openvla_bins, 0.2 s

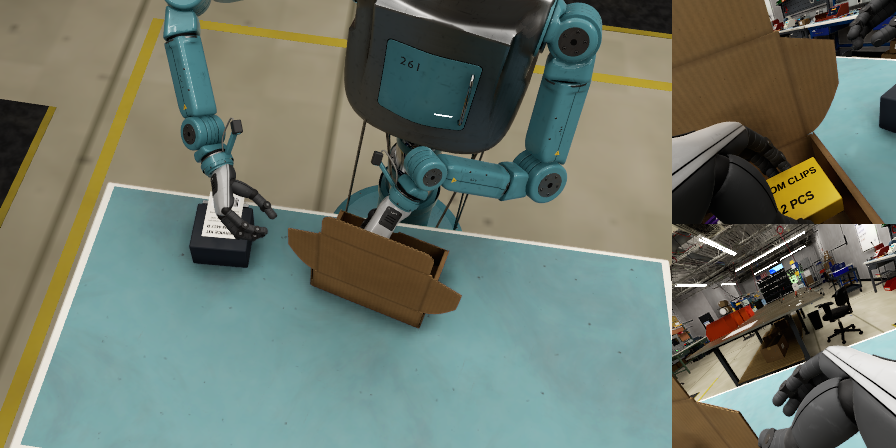R -138 -4 1376, 83 53 17, -39 77 -50, 26, tips 15 26 124, 21 67 125, 4 67 125. L 45 39 1474, -42 37 83, 32 -79 52, 50, tips 15 -13 124, 21 -77 125, 4 -78 125. Base. Camera 1365, 5 -52 -85

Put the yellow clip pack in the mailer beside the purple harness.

128 128 128 128 128 128 69 128 128 128 128 128 128 128 128 128 127 140 148 128 128 128 94 128 128 128 128 128 128 128 128 128 128 128 128
